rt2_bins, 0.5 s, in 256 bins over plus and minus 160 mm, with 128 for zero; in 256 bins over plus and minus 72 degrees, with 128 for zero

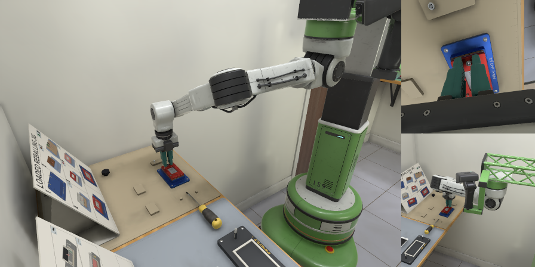R 704 -400 48, 0 0 -100, -96 29 0, 14. Base. Camera 1189 316 630, -61 -64 -47, -71 70 -3

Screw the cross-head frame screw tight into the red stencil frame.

0 128 128 128 128 128 234 216 128 128 128
